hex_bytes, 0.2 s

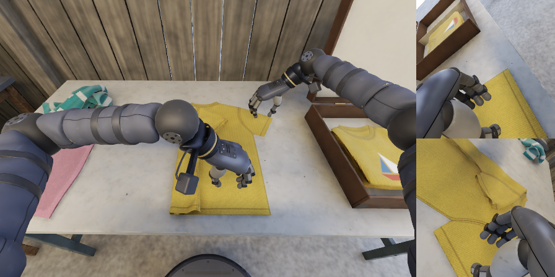R 209 436 507, 0 100 0, -100 0 0, 38, tips 14 20 124, 21 73 125, 4 73 125, -12 74 122, -28 76 109. L 52 395 201, -1 100 0, -100 -1 -3, 38, tips 15 -20 124, 21 -73 125, 4 -73 125, -12 -74 121, -27 -76 109. Base. Head 0 49. Camera 483, 0 75 66, 100 0 0

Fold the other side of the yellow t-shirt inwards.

7EF7958108008008009A18008008008008008008008008008008008008008008008756628A280A8028199A0800800800800800800800800800800800800800800800800800800800800
